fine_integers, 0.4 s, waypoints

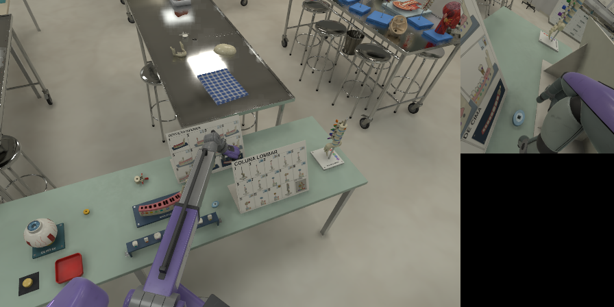R 286 -797 144, 9 -6 -99, -74 -67 -2, 37, tips 15 9 122, 15 86 123, 6 36 87, -9 31 78, -18 32 70. Base. Camera -250 70 1390, 34 -55 -76, -83 -56 3
28618,-79666,14383,28445,-12707,1688,3673,1514,918,12205,1540,8557,12276,590,3624,8732,-908,3133,7846,-1825,3193,7035,0,0,0

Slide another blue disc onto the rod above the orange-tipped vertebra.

28604,-80308,9581,29114,-11505,1435,3677,1515,842,12204,1508,8548,12280,556,3637,8651,-925,3126,7815,-1745,3211,7008,0,-5,0
